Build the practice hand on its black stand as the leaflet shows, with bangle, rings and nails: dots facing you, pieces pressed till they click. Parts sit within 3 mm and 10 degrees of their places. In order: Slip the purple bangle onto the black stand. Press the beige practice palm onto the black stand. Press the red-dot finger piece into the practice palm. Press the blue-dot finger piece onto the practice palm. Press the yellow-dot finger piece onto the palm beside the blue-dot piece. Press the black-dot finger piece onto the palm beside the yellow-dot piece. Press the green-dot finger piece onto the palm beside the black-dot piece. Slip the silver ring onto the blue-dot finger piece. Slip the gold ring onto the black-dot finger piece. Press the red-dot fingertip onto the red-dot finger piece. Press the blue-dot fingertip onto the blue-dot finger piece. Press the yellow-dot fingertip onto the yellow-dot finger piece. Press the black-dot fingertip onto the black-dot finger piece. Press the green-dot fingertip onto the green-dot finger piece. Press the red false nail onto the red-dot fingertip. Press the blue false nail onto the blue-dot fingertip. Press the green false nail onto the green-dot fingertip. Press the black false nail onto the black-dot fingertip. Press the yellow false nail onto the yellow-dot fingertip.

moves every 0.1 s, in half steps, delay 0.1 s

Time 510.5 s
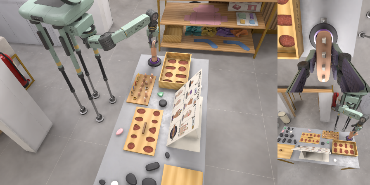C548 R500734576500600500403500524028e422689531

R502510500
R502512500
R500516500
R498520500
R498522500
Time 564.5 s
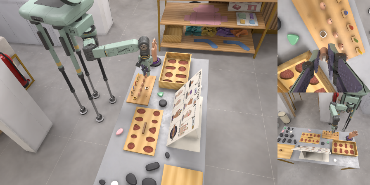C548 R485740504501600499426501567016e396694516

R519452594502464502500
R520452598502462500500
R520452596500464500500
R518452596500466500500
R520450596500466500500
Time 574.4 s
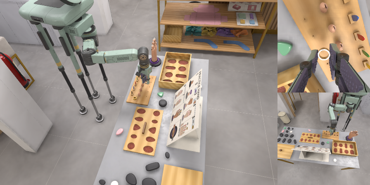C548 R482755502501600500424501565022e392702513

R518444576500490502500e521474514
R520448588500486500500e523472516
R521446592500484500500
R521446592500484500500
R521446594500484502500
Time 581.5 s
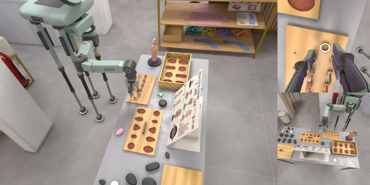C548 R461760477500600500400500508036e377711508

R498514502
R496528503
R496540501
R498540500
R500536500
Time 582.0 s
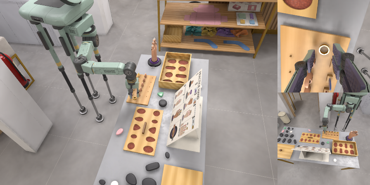C548 R460766477500600500400500509036e375713508

R500532500
R500520500
hold
hold
R500498500500498500483
hold
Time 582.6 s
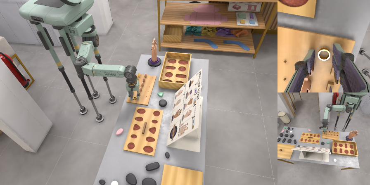C548 R460771478500600500400500509036e375716508

hold
hold
hold
hold
R500500500500500500494
hold
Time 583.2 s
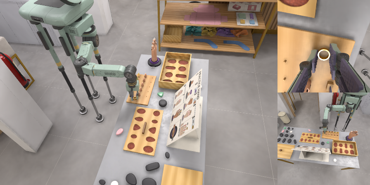C548 R460771478500600500400500508023e375716508

hold
hold
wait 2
R500476500
R500452502
R503432508
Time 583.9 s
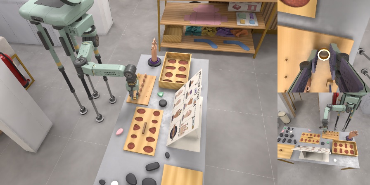C548 R460768477500600500400500508023e375715508

R508432519
R516436542500502500500
R526442564
R534448583500504500500
R538450595502504500500
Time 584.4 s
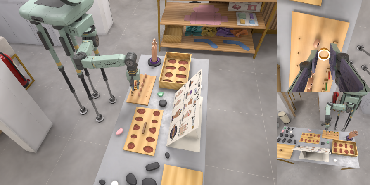C548 R464752488500600499400501509023e377706509

R539450599502504500500e530476509
R538450597502506500500
R541450598502506500500
R541452598500506502500
R540452596
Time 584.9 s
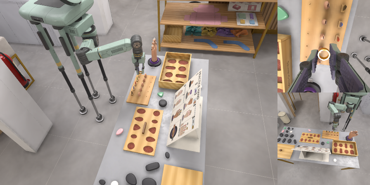C548 R474739513501600500401501514023e384699512

R538452597502504500500
R538452597502506500500
R539450599500506500500
R541450598500506500500
R540452594502506500500e558472536
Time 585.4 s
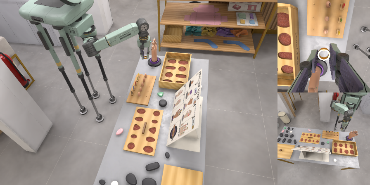C548 R484726538500600499402500518023e398689519

R540450596502506500500e560474540
R538452597
R538452595500504498500
R534460585500504498500
R530482572
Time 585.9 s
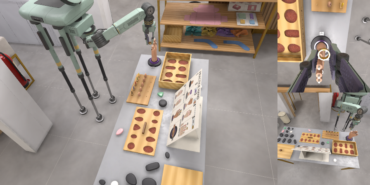C548 R494713563500600500403500523023e413681530

R523508557
R514530534
R507536515
R503526504
hold
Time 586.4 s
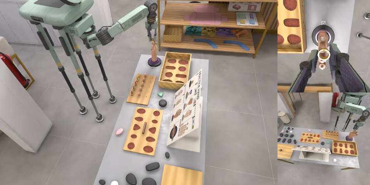C548 R499717573501600500403501523023e420680535

hold
hold
R502506500
R504512499
R504518499
R502520500
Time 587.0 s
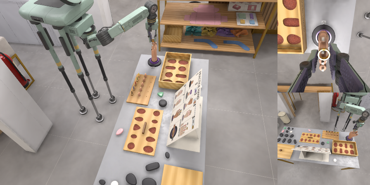C548 R499719573501600500403501523023e420681535

R500524500
R500532500
R500540500
R500542500
R500538500
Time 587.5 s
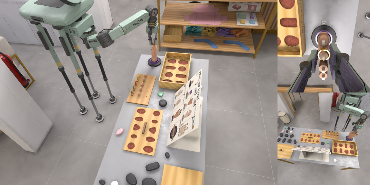C548 R499726573501600500403501523023e420684533

R500532500
R500520500
hold
hold
R500500500500500500510
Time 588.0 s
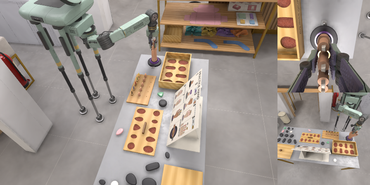C548 R499733573501600500403501523023e420686531

hold
hold
hold
R500496500
R500478500
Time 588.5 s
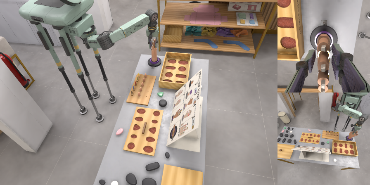C548 R499733573501600500403501523033e420686531

R500458500e504490509
R500442500
R500436498
R497438492
R493444483500500500497
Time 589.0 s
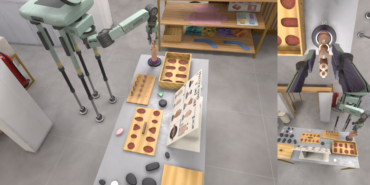C548 R499722573501600500403501523033e420683534

R488464468500502500500
R481490453500504500500
R477522439500506502500
R473546434500508502500
R472562426500508500500
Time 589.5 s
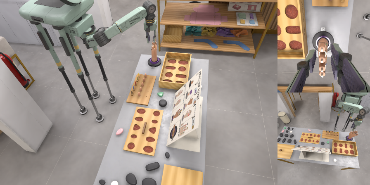C548 R496716564501600500403501526030e415681532

R469568422500510500500
R469568420500510500500
R469566422500510500500e450538460
R469566422500510500500e455540464
R469568422498510500500
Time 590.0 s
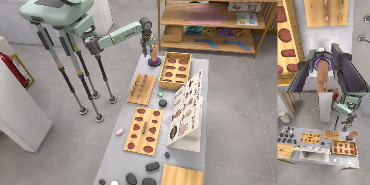C548 R488733544501600500406501534030e402689520

R469568420498508500500
R467568423500508500500
R470568428500506500500
R477564441500504500500
R485556462
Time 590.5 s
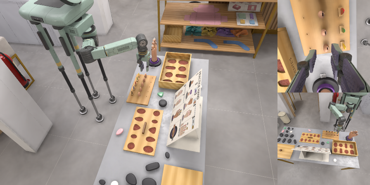C548 R480749526501600500409500540030e390699513

R492544479
R499524494
hold
hold
hold
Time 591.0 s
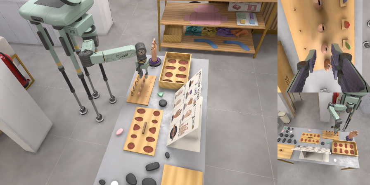C548 R478760519501600500409501541030e387703511

R498520502
R496538503500498500500
R496546501
R498540500
R500524500
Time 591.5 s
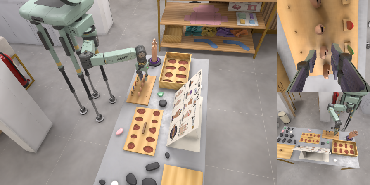C548 R477767519501600500409500541030e387706510

hold
R500500500
R500500500500500500470
R500500500
hold
hold
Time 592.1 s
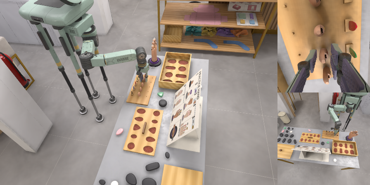C548 R477769519501600500409500541025e387707510

hold
hold
hold
hold
hold
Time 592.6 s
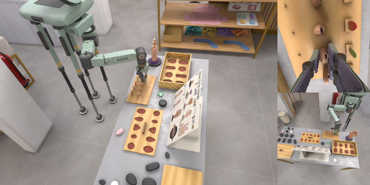C548 R477769519501600500409500541016e387707510

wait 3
R500476500
R501452504
R502434520e505474507
R503432538
R507430562
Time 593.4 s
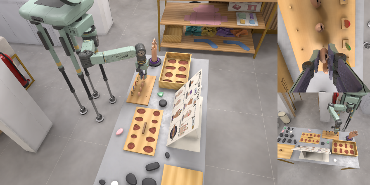C548 R477761520501600500409501541015e387704511

R510426577
R514426585
R516424585
R520424584
R522426583
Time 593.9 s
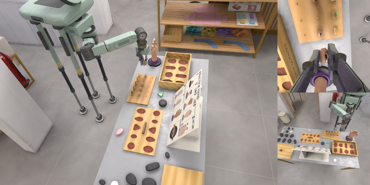C548 R480741539501600500409501541015e393693516

R524424585
R526426583
R529434582e556472540
R534440585e572494537
R538452583e573498541
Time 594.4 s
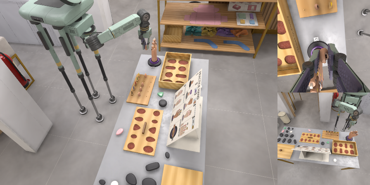C548 R487722561501600500409501541015e406682526

R542462584e570488550
R547478589e567486557
R552494592
R549514578
R539530558
